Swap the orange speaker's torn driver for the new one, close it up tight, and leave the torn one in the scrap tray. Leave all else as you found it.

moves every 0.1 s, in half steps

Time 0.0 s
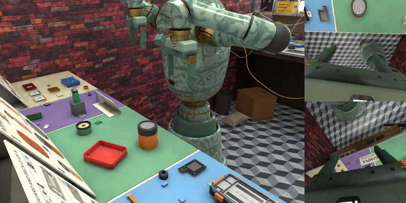C525 R480561531500600500545500410110e449497595 L520569440499600500455500589110e589537436

hold
B502501503
B506503509
R500500498 L500500498 B511506517
B516509526
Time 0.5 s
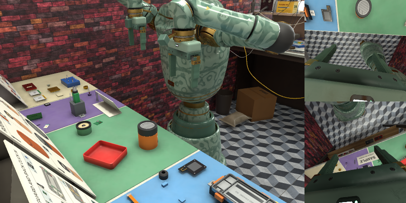C525 R480561525500600500548500412110e447497589 L523568436499600500452500588110e591537435

R500500498 B520511532
L500500500 B522512535
B523512536
B522512534
B519511531
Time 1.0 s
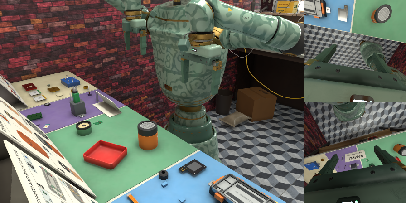C525 R480561504500600500559500419110e439497564 L534569421499600500441500581110e601537429

B516509525
B511506516
B505502507
hold
hold
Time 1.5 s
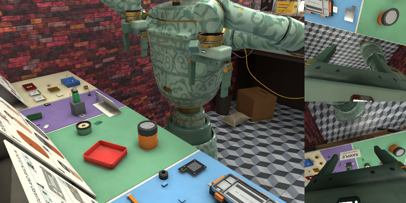C525 R480561498500600500562500422110e436497554 L538568417499600500438500578110e606537427

hold
hold
R502504496496490498480 L494500501500510500474
R505508488492476495500 L486498505500526500500
R508518477489456491500 L472498503500548500500
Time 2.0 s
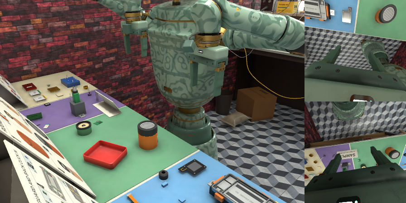C525 R481563496502600497571496430090e434500553 L535569418499600500449500586084e605536427

R513526467483440490500 L459500504500566500500
R514528461477432492500 L455502506500576500500
R514528463474430496500 L457502506500578502500
R514528463472430499500 L461504506500576502500
R514526463470432503500 L461504504500576500500
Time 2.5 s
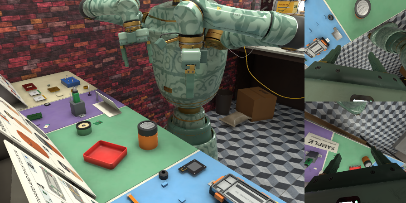C525 R485571485514597480598483490090e427520548 L524570419500600500517500598084e596531423

R512526463467434507500e485586487 L461504506500578500500
R512526463465434509500 L463506507500578502500
R512528463465436513500 L465506505500576502500
R512526463462438519500 L465508505500576500500e469494491
R509526465462438523500 L465510505500578500500
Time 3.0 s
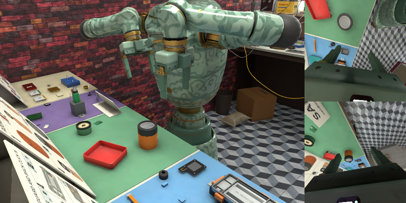C525 R488578475521589461586503551090e425542545 L514572420500600500579500562084e586530420

R507526465461440527500 L467508505500578502500
R507524465461442530500 L471510505500578502500
R509524465459444532500 L474512504500576500500
R509524467458446536500 L474512504500576500500
R507524467460448540500 L471514505500576500500
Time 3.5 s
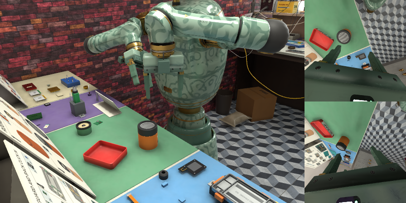C525 R490585465522578441541547578090e427560545 L505575421500600500600500493084e578532418

R507524467462450545500 L476514504500576502500
R505524466461452549500 L478514504500576502500
R505522468461456551500 L478516504500576500500
R505522470461458553500 L478516504500576500500
R503522470463462557500 L480516504500576500500
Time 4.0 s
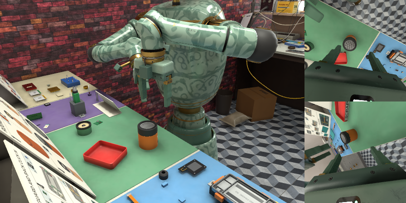C525 R491590457518565426485576563090e430571546 L499579422500600500575500434084e570537416

R503522470464464559500 L484518502500574502500
R505522472468466561500 L484520502500572502500
R503520472468470563500 L486520503500574500500
R501520472470474565500 L486520503500574500500
R502520474472476568500 L486520503500572500500
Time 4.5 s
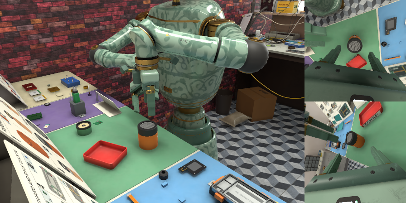C525 R492597448509546412423559524090e432572544 L494585422500600500508500400084e566544416

R500518474473478570500 L490520503500572500500
R500518476475482570500 L490520503502570500500e490520501
R502516480480486560500 L492520501500560500500
R501510484485490549500 L494516501500548500500
R499508488489494535500 L496510504500534500500
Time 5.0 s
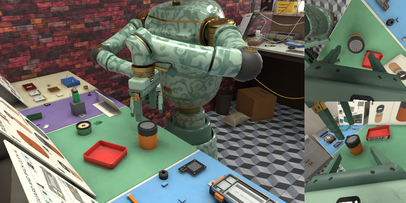C525 R492601443501532405401515504090e436570538 L492590423500600500457500410084e563550416

R501506492492496523500 L498506502500524502500
R500504498495498516500 L500504502500516500500
R500500498497500510500 L500502500500508500500
R500500500500500504500 L500500500500504500500
R502500500500500502500 L500500500
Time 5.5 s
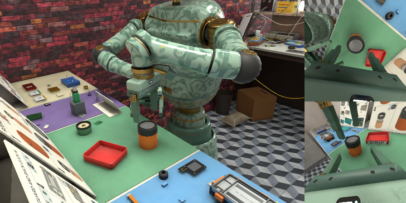C525 R492602441498528404400500502090e437570537 L492591423500600500445500417084e562552416

hold
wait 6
L502498502
hold
hold
hold
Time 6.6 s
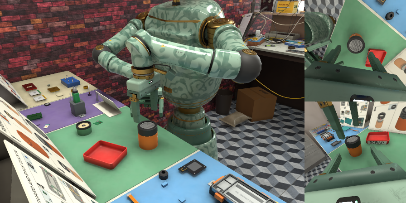C525 R492602441498528404400500502090e437570537 L492591423500600500445500417084e562552416

R501508488 L504514498
R505518472 L506528497
R508530455 L504530496
R510538441 L502526498500500502500
R506532436 L502526500
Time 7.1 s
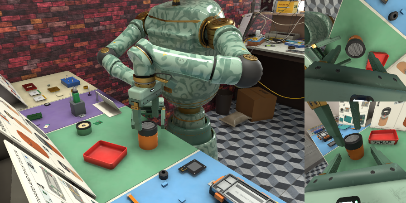C525 R494609430498528404400500502090e444572532 L493598422500600500445500417084e564556417

R504522440500500498500 L502528500
R500514454 L502522502
R499510468 L500512502
R500504482 L500504502
R501502492 L500502500
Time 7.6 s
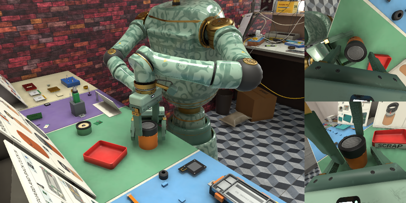C525 R494612420498528404400501502090e452573526 L493602422499600500445500417084e564558417

R500500498
hold
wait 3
R500500500498500500460 L500500502500500500460
R500500500498500500460 L500500502500500500460
R502498502500500500460 L502498500500500500460
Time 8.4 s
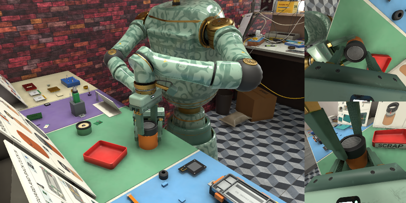C525 R494613419498527404400501502064e453573526 L492603422499600500445500417063e564559417

R502498502500500500490 L502498502500500500490
R500498502500500500490 L500498500498476500490
R500500502500500500490 L500498500498432500490
L500498500498400502500
L502498500498390502500
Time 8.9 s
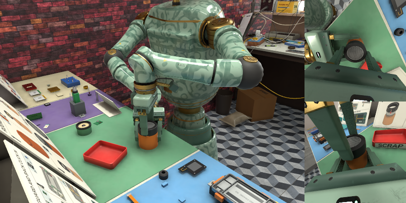C525 R494613420498527404400501502063e453573526 L493603422499600500486500401063e565556417

L502498500500390500500
L500498500500390500500
L500498500498388500500
L500498500498388500500
L500498500498390500500
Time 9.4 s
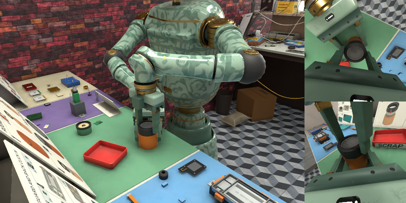C525 R494613420498527404400501502063e453573526 L492603422499600500579501438063e565552416

L502498500500390500500
L502498500500390500500
L502498500500388500500
L500498500498388500500
L500498500500390500500
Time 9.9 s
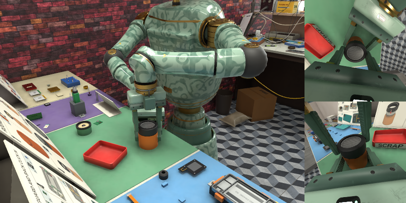C525 R494613420498527404400501502063e453573526 L492602422499600500596501527063e565547416

L500498500500390500500
L502498500500390500500
L502498500500390500500
L500498500500388500500
L500498500500388500500e498476500
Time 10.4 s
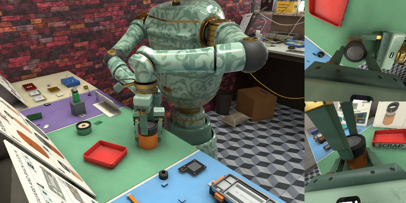C525 R494613420498527404400501502063e453573526 L492602422499600500515500599063e565543416

L500498500500390500500
L500498500500390500500
L500498500500388500500
L500498500500390502500
L500498500500390502500
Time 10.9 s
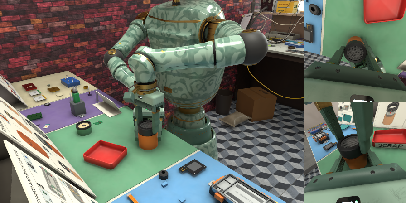C525 R494613420498528404400501502063e453573526 L492602422499600500422500563063e565538416

L500498500500390500500
L500498500500388500500
L500498500498388502500
L500498500498390502500
L500498500500414502500
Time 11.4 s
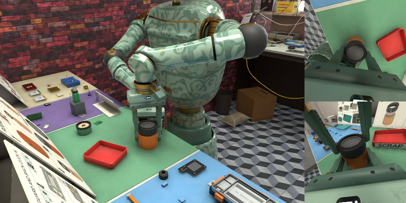C525 R494613420498527404400501502063e453573526 L492602422500600500407499464063e564534416

L500498500500458500500
hold
hold
L500498500498500502512
hold
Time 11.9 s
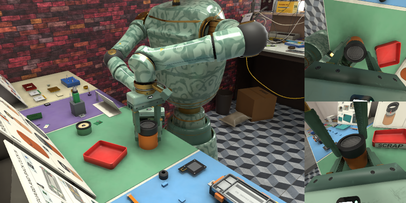C525 R494613420498527404400501502063e453573526 L492602422499600500415499447073e564533417

L500498500500500500500
hold
L502500502500508500500
L502500502500548500500
L500498500500588500500
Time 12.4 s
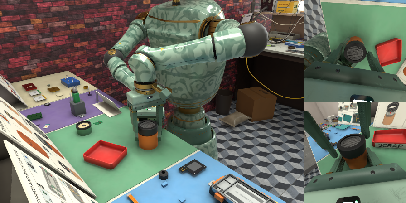C525 R494613420498527404400501502063e453573526 L492602422499600500408499461075e564534416

L500498500500606500500e504512498
L502500502500610500500
L502500502500612498500
L500498502500612498500
L500498502500610500500
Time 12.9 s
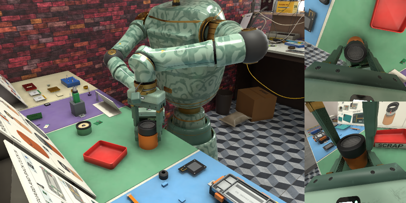C525 R494613420498527404400501502063e453573526 L492602422499600500419500558075e564538416

L502500500500610500500
L502500500500610500500
L500500502498610500500
L500500502498610500500
L500500502500610498500
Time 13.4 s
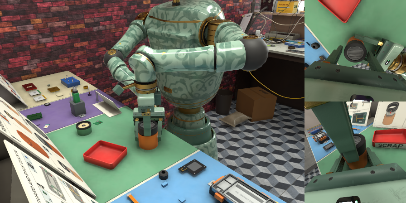C525 R494613420498527404400501502063e453573526 L492602422499600500499500600075e565543416

L502498500500612498500
L500498500500612500500e504510500
L500500502500610500500
L500500502500610500500
L502500500500610500500
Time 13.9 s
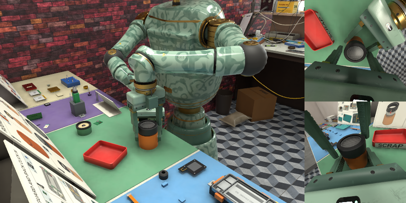C525 R494613420498527404400501502063e453573526 L492602422499600500591501541075e565547416

L502498500500610500500
L500498502500610500500
L500500502498610500500
L500500502498612500500
L500498502500612500500
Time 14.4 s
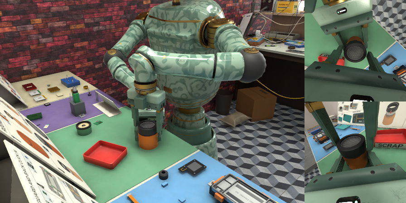C525 R494613420498527404400501502063e453573526 L492602422499600499582500442075e565552416

L502498500500610498500
L502500500500602500500
L500500502500564500500
L500500502500524500500
hold
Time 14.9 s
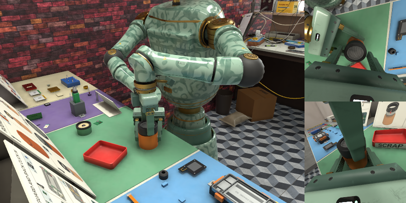C525 R494613420498527404400501502063e453573526 L492602422499600499525500403075e565555417

hold
L502498500500498500460
L502498500500498500460
L500498500500500500460
L500498500500500500490
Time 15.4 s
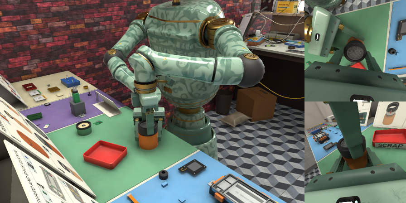C525 R494613420498527404400501502063e453573526 L493602422499600500525500403063e565555417

L500498500500492500490
L500498500500454500490
L500498500500412500500
L500498500500392500500
L500498500500390500500
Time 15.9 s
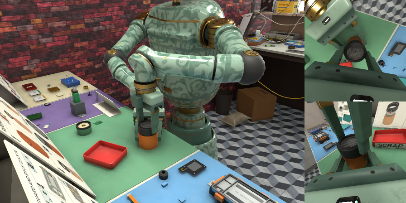C525 R494613420498528404400501502063e453573526 L493602422499600500564500423063e565552416

L500498500500390500500
L500498500498390502500
L500498500498390502500
L500498500500390500500
L500498500500388500500
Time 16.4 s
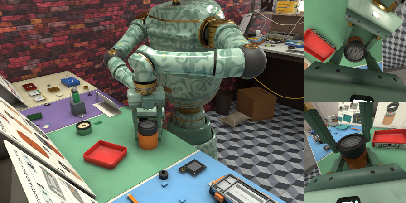C525 R494613420498527404400501502063e453573526 L492602422500600500596500526063e565548416

L500498500500388502500e500476500
L500498500500390502500
L500498500498390502500
L500498500498390500500
L500498500500388500500
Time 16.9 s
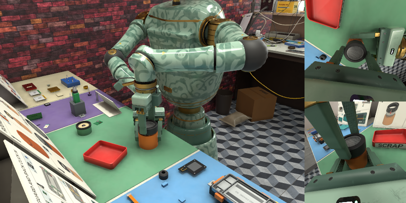C525 R494613420498527404400501502063e453573526 L492602422500600500525500597063e565543416

L500498500500388502500
L500498500498390502500
L500498500498390500500
L500498500498390500500
L500498500498390500500
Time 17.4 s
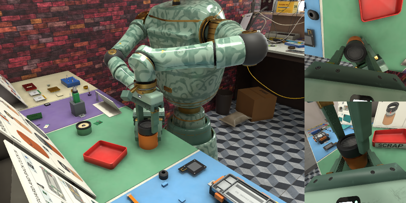C525 R494613420498527404400501502063e453573526 L492602422499600500437500577063e565539416

L502498500498388500500
L502498500500388500500
L502498500500390500500e498476502
L500498500498390500500
L500498500498398500500
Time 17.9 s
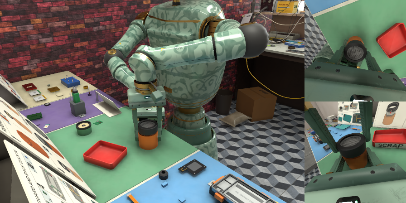C525 R494613420498527404400501502063e453573526 L492602422499600500404499474063e564533416

L500498500500436500500
L502498500500476500500
hold
hold
L500498500500502500512
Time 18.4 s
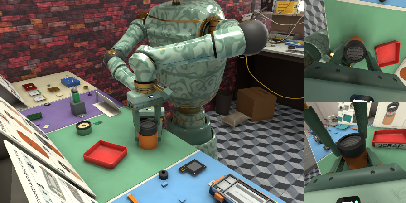C525 R494613420498527404400501502063e453573526 L493602422499600500415499447063e564532417

hold
hold
hold
L502500502500506500500
L502500502500546500500
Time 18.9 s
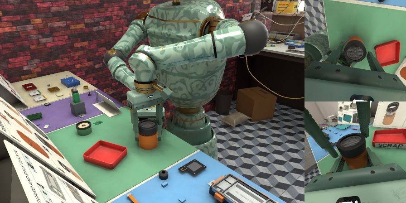C525 R494613420498527404400501502063e453573526 L493602422499600500414499449075e564532417

L500500500498588500500
L500498500498608500500
L502498502500610498500
L502500502500610498500
L500500502500610500500
